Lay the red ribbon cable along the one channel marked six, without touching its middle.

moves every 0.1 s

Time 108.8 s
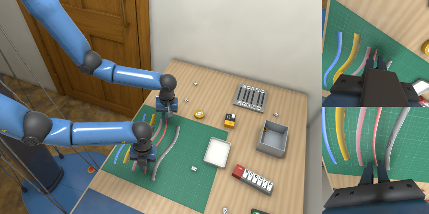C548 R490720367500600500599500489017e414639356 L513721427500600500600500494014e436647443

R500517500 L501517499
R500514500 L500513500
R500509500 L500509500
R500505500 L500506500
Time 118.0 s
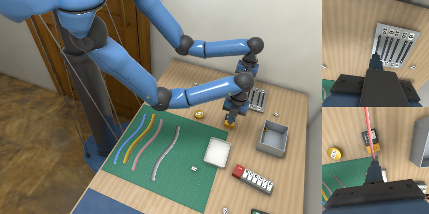C548 R583708415500600500592500460000e506670414 L609709474500600500592500460000e535665499

R500511501e502517500 L500511500e501517500
hold
L499500501
hold
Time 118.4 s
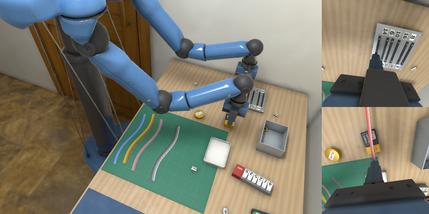C548 R583710415500600500592500460000e506674415 L609710475500600500592500460000e535669499

L499501500
hold
hold
R505501505 L505500506503500499500
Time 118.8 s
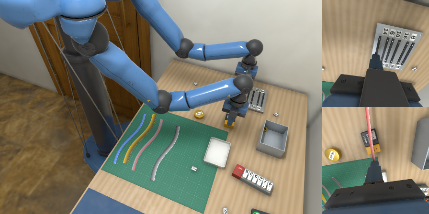C548 R583710415500600500592500460000e506674414 L609711475500600501592500460000e535669499

R511501512 L511499512505500498500
R518501520 L518500519508500496500
R523503525 L524502526510500495500
R527506529 L528504530510500496500
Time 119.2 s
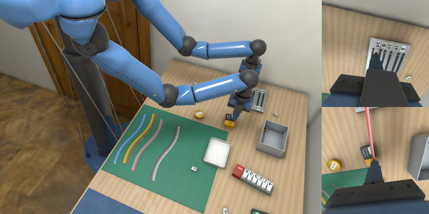C548 R592712425500600500592500460000e512669418 L618711484505599513592500460000e538666499

R528508530 L529506531509500496500
R525509527 L526509527507500497500
R520510522 L521510522505500497500
R514511515 L515509516503501498500
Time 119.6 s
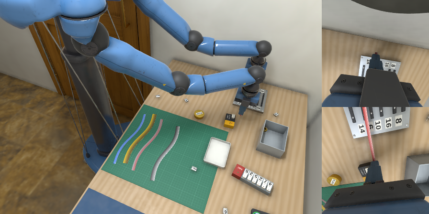C548 R602716436500600500592500460000e522658424 L628715495509597523592501460000e545660501

R509510509 L509509510502501499500
R504507504 L504507505501500499500
R502504501 L501504502
L500502501
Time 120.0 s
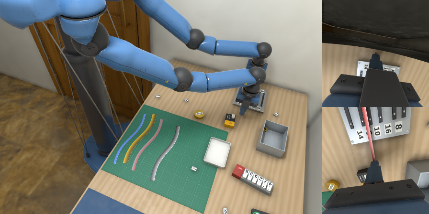C548 R604719437500600500592500460000e525654425 L630718497510597524591501460000e547658502

R500500500
hold
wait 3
R499503500 L499502501500499500500
R499506500500499500500 L498505501
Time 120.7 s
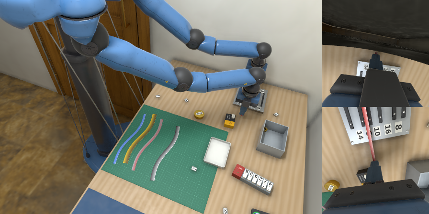C548 R604720437500600500592500460000e525654425 L630718497510597524592500460000e547658502

R500507500 L498507501
R500507499 L499507500
R500507499 L499506500
R499507500 L500505500
